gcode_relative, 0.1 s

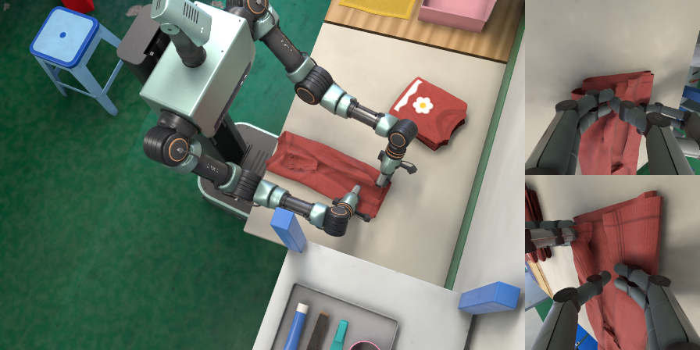R 546 -39 28, -1 62 -78, -5 -78 -62, 4, tips 0 -11 146, 12 10 146, -12 10 146. L 607 25 41, -4 -47 -88, -6 -88 47, 0, tips 0 5 142, 12 -6 144, -12 -8 145. Base. Camera 709 -450 1695, -27 19 -94, 88 46 -16

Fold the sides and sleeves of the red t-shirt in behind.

T1 G91 G1 X0.0 Y0.0 Z0.0 A0.0 B0.0 C0.0 S4.0
T2 G91 G1 X0.4 Y-1.3 Z-1.2
